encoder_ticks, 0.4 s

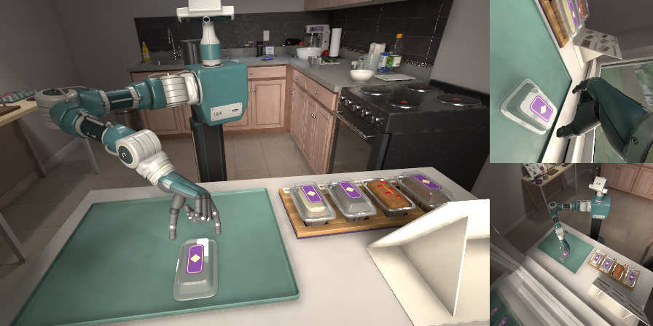R joints 107 76 -114 109 90 -33 -45, 566 -281 114, 51 -20 -84, 39 92 2, 58, tips 15 -3 125, 15 97 125, 6 44 74, -10 40 66, -21 39 60. Torso joints 594. Base. Camera 989 -369 516, -78 40 -49, 48 88 -4
3266,2915,751,3293,3069,1675,1536,58,15,-3,125,15,97,125,6,44,74,-10,40,66,-21,39,60,594,0,0,2048

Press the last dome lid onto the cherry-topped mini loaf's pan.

3209,2915,737,3271,3059,1735,1506,59,15,-4,124,14,97,125,6,44,74,-10,40,65,-21,39,60,594,0,0,2048
